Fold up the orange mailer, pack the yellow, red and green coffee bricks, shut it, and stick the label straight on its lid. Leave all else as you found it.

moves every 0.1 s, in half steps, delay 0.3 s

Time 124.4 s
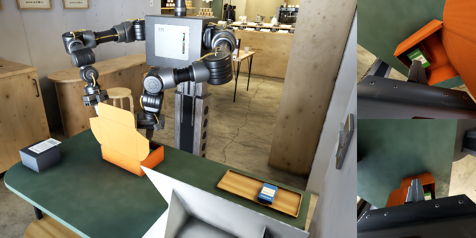C524 R412630531521597487555499583000e368550590 L473638493486597520403491477000e541554478

L516494475518448504500
R497498497 L518498475516450504500
R491498488 L513500478514456503500
R476496472501500496500 L510506484510466502500
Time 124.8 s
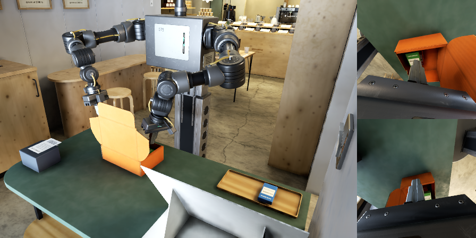C524 R412630531521597487555499583000e368550590 L476637488474593525419493441000e552556477

R458494453502500492500 L504516493506480501500
R443492437502500490500 L500522498504492501500
R436492430502500490500 L498526501
R445500428504500491500 L496528501
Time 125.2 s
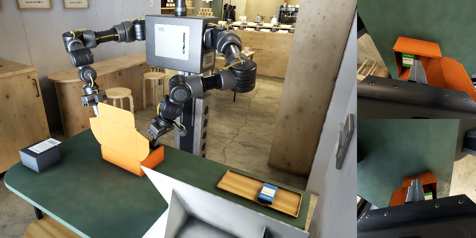C524 R410630528522597488555498583000e369550589 L479637484465590524442499418000e562560478

R461514431506500491500 L498528501
R479522440508502492500e590498412 L500528502
R503520451508502494500e592500421 L500528502
R519512461505500497500 L498526501
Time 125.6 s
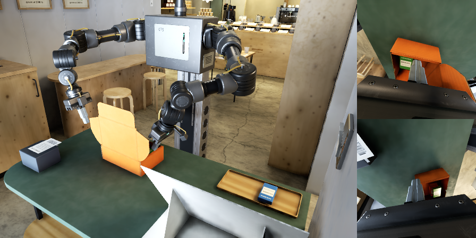C524 R398629514529595490555492583000e376547580 L479643483463590524445500416000e562563479

R531506474504500499500 L498522501
R533504489 L497518503
R537502509 L498516501
R539504528500500502500e434496544 L498518501
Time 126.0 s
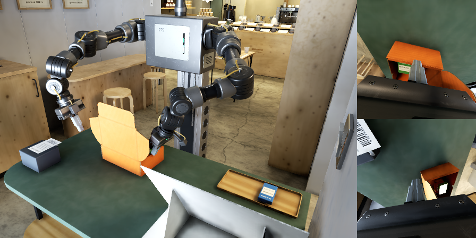C524 R397633503535594495554484583000e394548563 L478649484463590524445500416000e561567480

R541504543495500505500e412502568
R546502548488500507500e413508572
R554502539479500511500e431518568 Le494502501
R564500523472498514500e456526549
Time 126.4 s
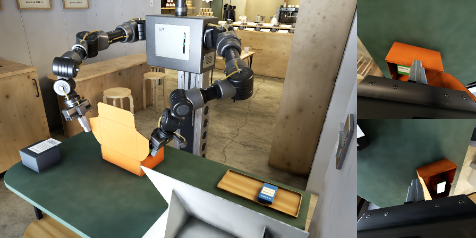C524 R405633504534594496554484582000e392548565 L478650484462589524445500416000e560567480

R572494500467498519500e482524525
R569488477467498519500e504516499
R560488454474498514500
R542494442486500509500
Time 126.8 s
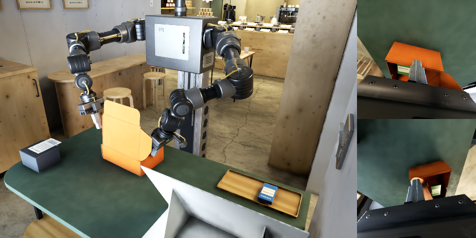C524 R416633513525595483555501583000e377551579 L478650484462589524445500417000e560567480

R522502431
R506510430500498498500 L497518503
R495518433505496497500
R492520445507496497500
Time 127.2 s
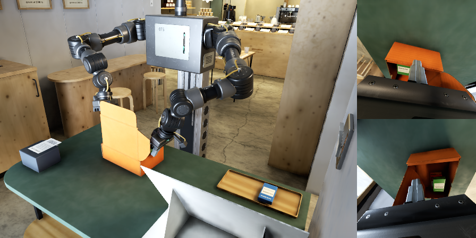C524 R427631505513593465554523581000e381553576 L478650484462589524445500416000e560567480

R498514467504498499500
R507506497
R517500535497498503500
R519496560497498505500
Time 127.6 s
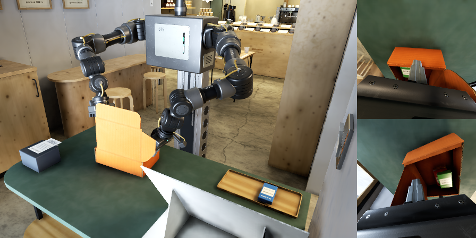C524 R426632493515593466554521581000e388554569 L478650484462589524445499416000e560567480

R508496572 L503516503499500496500
R491500574502498499500e455498543 L503518503
R468504575510498494500e449494552
R461502561512500493500e456492547
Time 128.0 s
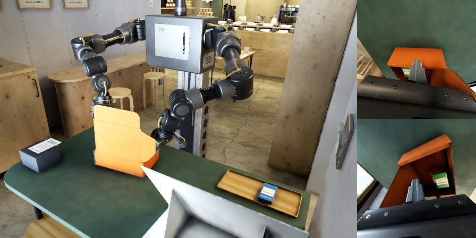C524 R429632499514592464554523581000e385555572 L478650484462589524445499416000e560567480

R474502531
R492502508
hold
hold
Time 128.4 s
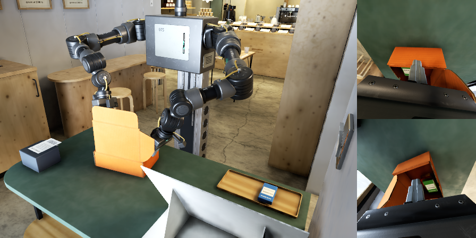C524 R424632514516593468554519582000e375554582 L477650484461589524445499416000e560567480

hold
hold
R497502495
R497504493
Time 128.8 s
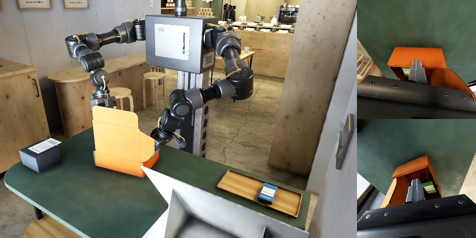C524 R423632515517594469554518582000e374554583 L477650484461589524445499416000e560567480

hold
hold
R495500495502498500500 L508514502501500494540
R476500486504490499500 L508498502501500494540
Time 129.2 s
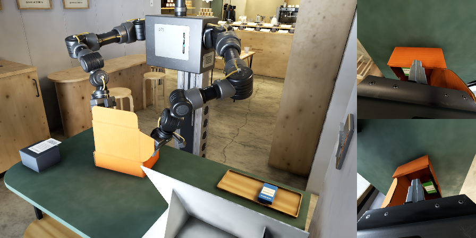C524 R423632515517594469554518582000e374554583 L477650484461589524445498416000e560567480

R458502476507482497500 L505480503499498496540
R445502471507478496500 L500470508499488498540
R445500471507476496500 L501474515500476500540
R447500471507476496500 L502486519500468500540
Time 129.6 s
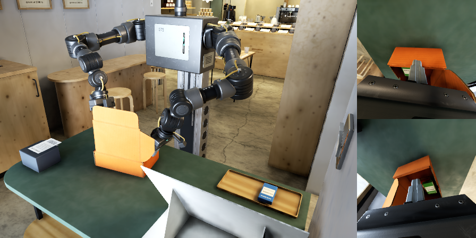C524 R421632513518594471552516584000e375553582 L478650484462589524445500416005e561567480

R456500467507480497500 L502496519500468500532
R474502463504488499500 L502504511500478500500
R495500462500494500500 L501512506502490500500
R506500466 L500514502
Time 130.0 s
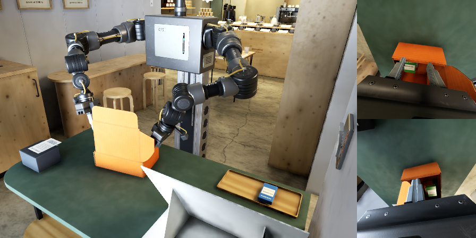C524 R409632507525595480537510592000e377550578 L478645487460590518459499409062e565566480

R511500470 L498516501500500500500
R515500481 L498518501
R517500490 L497522503
R515500495 L498524501
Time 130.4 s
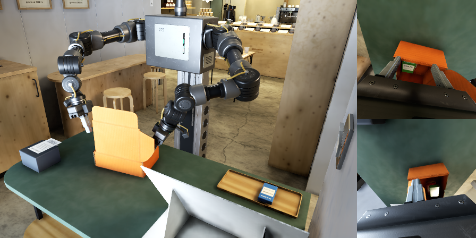C524 R407632500527595483531508595000e385549571 L478647488458590514468500405080e567569481

R519500496 L500526502
R535502498491500504500 L500528502
R550502495482500506500
R556498480480500506500
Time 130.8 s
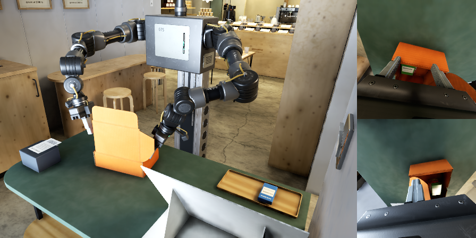C524 R410632497527595483532508594000e388549568 L478649488458589514468500405080e566570482

R553496459483500504500
R540500442
R526504432500498500500
R510512430505498497500
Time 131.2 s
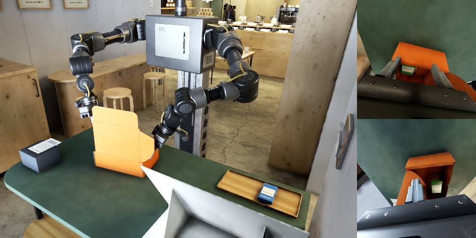C524 R419632496523593473531519593000e386551570 L478649488457589515468500405080e566571482

R500516438505500497500
R495512460
R497506487
R500500525498500501500e453496524
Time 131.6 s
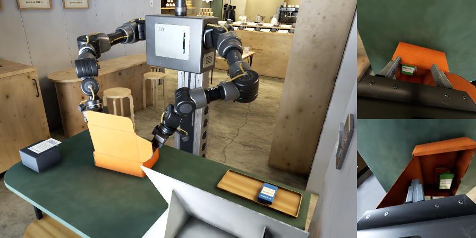C524 R425632484523593471530522593000e398552561 L478649488457589515468500405080e566571482

R499494555496500501500
R488494571496500501500
R472498569 L500528502
R452500563507500496500
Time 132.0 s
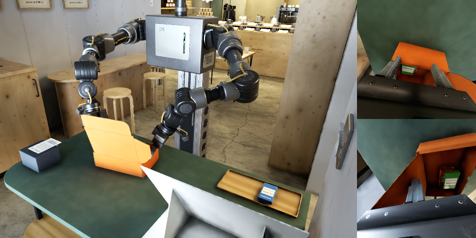C524 R426633481522593471531521593000e401552560 L478649488456589515468500405080e566571482

R440502554514500495500
R456504531511500496500
R481504510
hold
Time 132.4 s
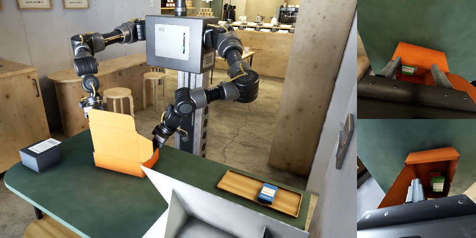C524 R421632496523593470531522593000e384552571 L478649488457589515468500405080e566571482

hold
hold
hold
R497504495
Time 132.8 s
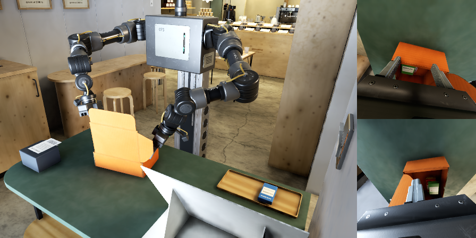C524 R416632501524594475531517593000e381551574 L478649488457589515468500405080e566571482

R497504495
hold
R497504497
hold
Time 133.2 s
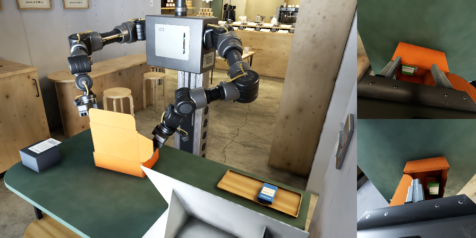C524 R415632501524594475531517593000e381551574 L478649488457589515468500405080e566571482

hold
R507510522512498482540 L502500500497500495460
R515518542522498468540 L507474496497500493460e500472490
R514524538519498472540 L529452482496500493460
R511526525510498482540 L557442468494500490460
R509526512504500493540 L572448457494500488460
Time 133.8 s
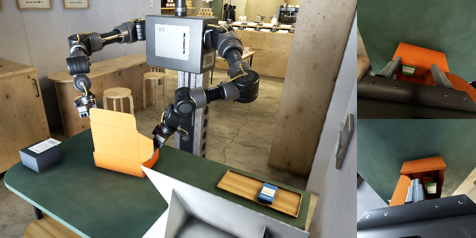C524 R416633504531593480532509594000e381552575 L478649489458590515468501405073e566571482

R507528504500500498540 L570454445497500487460
R504528499500500500533 L545462430503500488500
R500524498 L517466418505500489500
R500520498 L496468411506500491500
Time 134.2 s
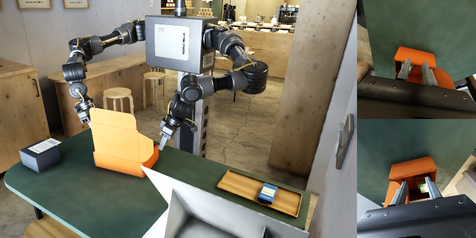C524 R418638508542590486532500595054e381557576 L489637481464593511468499405023e572561480

R502518500 L486474410508500492500
R502520500 L476492418510500492500
R502524499 L468510435512500494500e391478493
R502528499 L459518464510500494500e399480503
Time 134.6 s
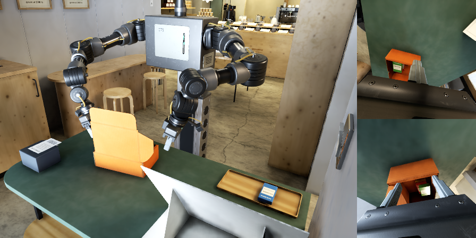C524 R419643508542590487532499595080e383560575 L493630463471594515469505405000e569553478

R502526500 L456514486505500495500
R501524502 L460510505505500497500
R503524503 L467504517
R504526501 L479504530
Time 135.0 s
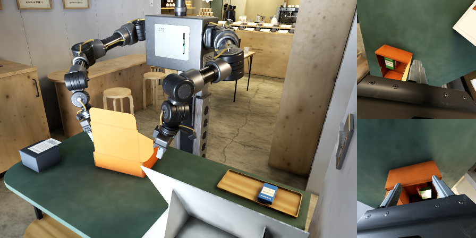C524 R419648507542590487532499595080e385562574 L486632452475594523469514406000e549549477

R501530502 L490506543
L504506554496500501500
L508504563489500504500
L499506566480500508500
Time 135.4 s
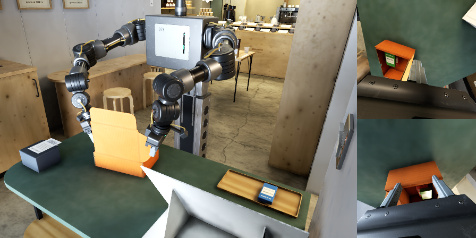C524 R420649507543589485532501595079e385564574 L480632458476594524469516406000e541549478

L481504563473502510500
L461498554466502513500
L443490542462500514500
L429488522469500511500
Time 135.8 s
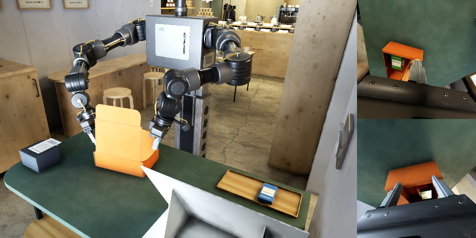C524 R420649507543589485532501595079e385564574 L481633471472595513469503405000e556553477

L426492501482502506500
L430500475
L438506457
L450512449504500499500
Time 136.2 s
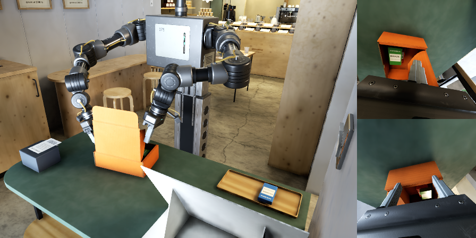C524 R420649507543589485531501595079e385564574 L470631479464593490470478407000e555556477

L462516450506500499500
L477512466
L493506488
L512500519496500501500
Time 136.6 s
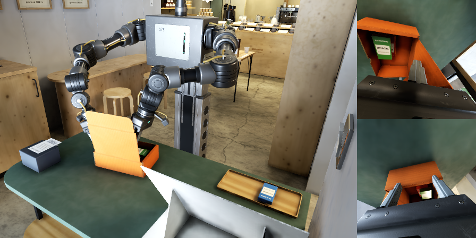C524 R420649507543589485532501595079e385564574 L459632471464593490469478407000e544556478

L531496544494500501500
L548498550
L560500543
L573504523509500498500
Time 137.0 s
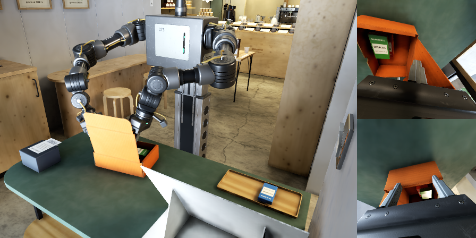C524 R420649507543589485532501595079e385564574 L459632472464593489469477408000e543557479

L578506508513500497500e570490498
L554506498511500496500
L519504496
hold
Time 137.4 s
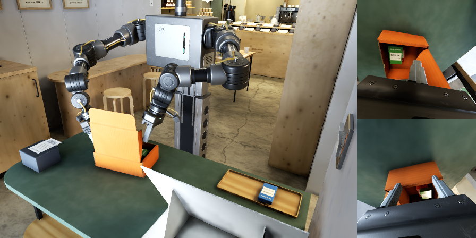C524 R420649507543589485532501595079e385564574 L473631480464593491469479407000e554558478

hold
hold
hold
L497504493
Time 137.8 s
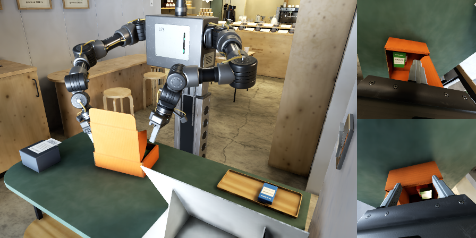C524 R420649507543589485532501595079e385564574 L477631480465593494469482407000e561556477

L496506491
hold
hold
hold
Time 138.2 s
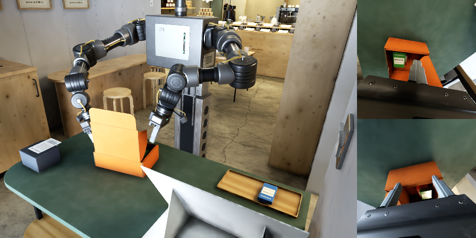C524 R420649507543589485532501595079e385564574 L477631480465594494469482407000e561556477

L520468476500500508500
L541434456498498516500
R503530503 L553416447497498520500
L548418445499498522500
L520426441501500523500
